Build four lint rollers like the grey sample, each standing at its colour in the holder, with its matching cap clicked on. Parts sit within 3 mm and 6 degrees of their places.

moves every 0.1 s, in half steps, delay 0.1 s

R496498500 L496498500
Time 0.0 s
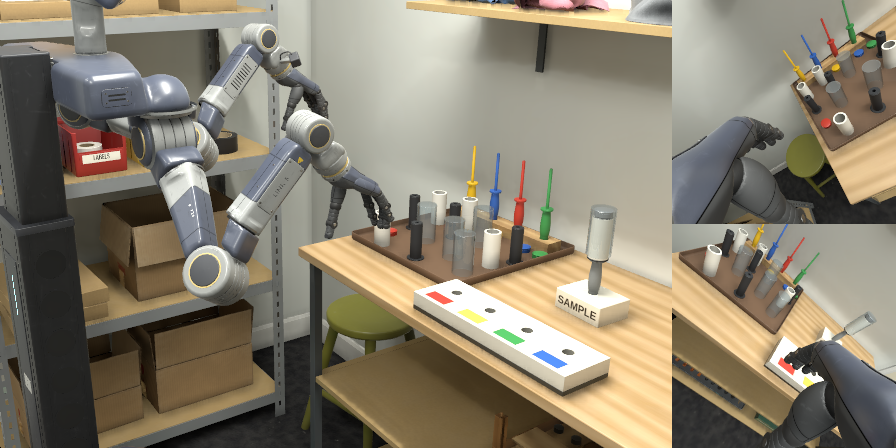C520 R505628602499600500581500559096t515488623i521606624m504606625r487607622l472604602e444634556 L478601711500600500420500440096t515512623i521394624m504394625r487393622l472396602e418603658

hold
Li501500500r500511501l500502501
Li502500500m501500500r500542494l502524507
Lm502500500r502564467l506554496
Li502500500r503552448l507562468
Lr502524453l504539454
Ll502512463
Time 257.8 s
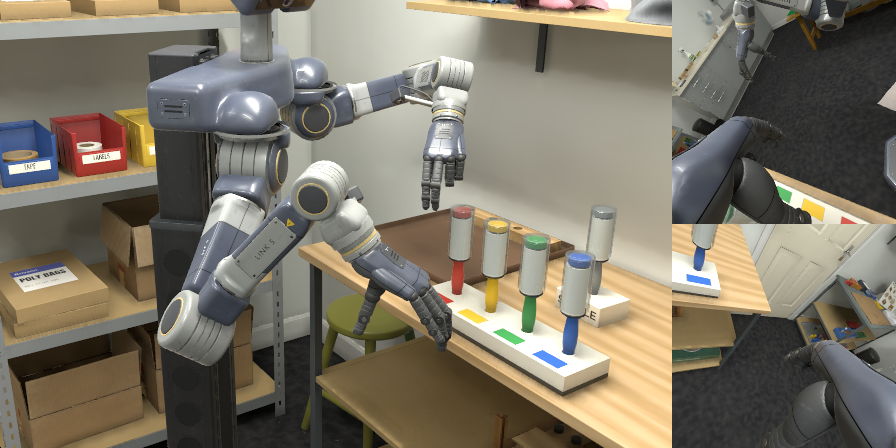C520 R519628494500600501598501480096t515488623i521606624m504606625r487607622l472604602e444634508 L542609596501600500523500597085t515504624i524403626m507403625r490459565l478460559e548573698

L481496483r500500501l501501501
L491498493
hold
hold
L498498504
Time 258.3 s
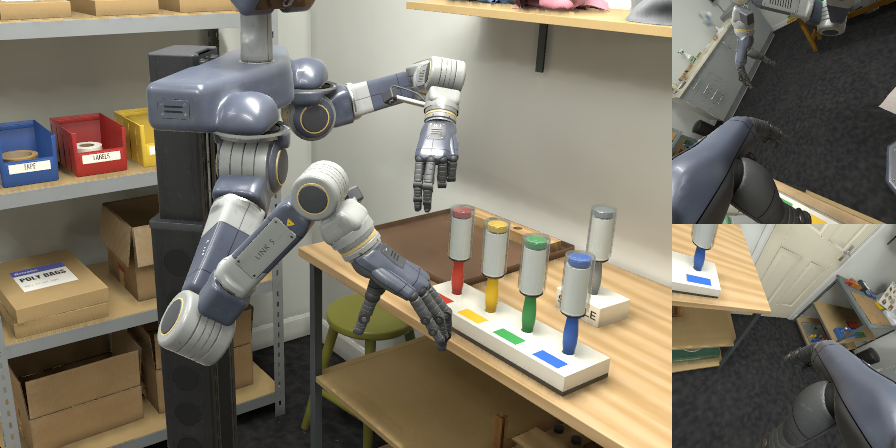C520 R519628494500600500598501480096t515488623i521606624m504606625r487607622l472604602e444634508 L539609592501600499523500597085t515504624i524403626m507403625r490460566l479461560e549571693

hold
hold
hold
hold
hold
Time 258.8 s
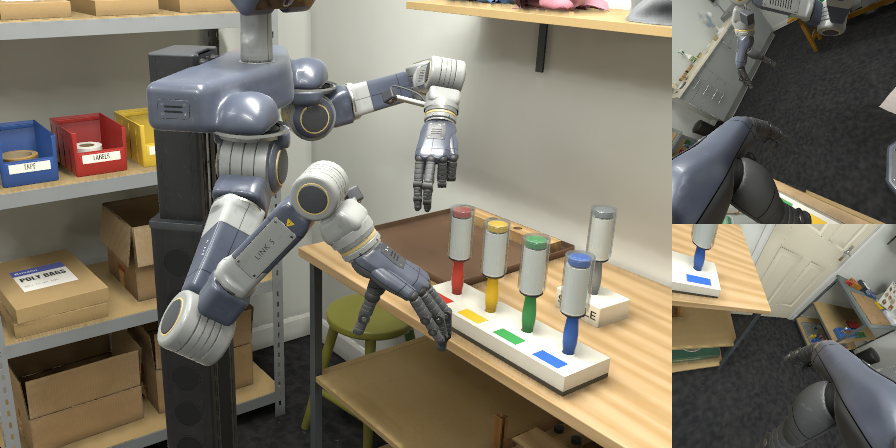C520 R519628494500600501598500480096t515488623i521606624m504606625r487607622l472604602e444634508 L539609592501600499523500597085t515504624i524403626m507403625r490460566l479461560e549571693

done
